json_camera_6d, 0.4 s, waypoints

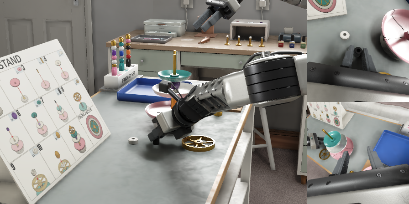R 149 -238 1488, -71 70 -8, -37 -27 89, 46. L 10 87 1261, -50 44 74, 75 -19 63, 22. Base. Camera 484, 0 -96 -30
{"right": {"position": [0.149, -0.238, 1.488], "rotation": [-0.597, -0.661, -0.455, -0.373, -0.274, 0.887], "gripper": 0.046}, "left": {"position": [0.010, 0.087, 1.261], "rotation": [-0.422, -0.875, 0.236, 0.754, -0.195, 0.627], "gripper": 0.022}, "base": [0.000, 0.000, 0.000]}

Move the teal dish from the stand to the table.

{"right": {"position": [0.149, -0.238, 1.488], "rotation": [-0.597, -0.661, -0.455, -0.373, -0.274, 0.887], "gripper": 0.046}, "left": {"position": [0.012, 0.084, 1.258], "rotation": [-0.422, -0.874, 0.240, 0.755, -0.192, 0.627], "gripper": 0.036}, "base": [0.000, 0.000, 0.000]}
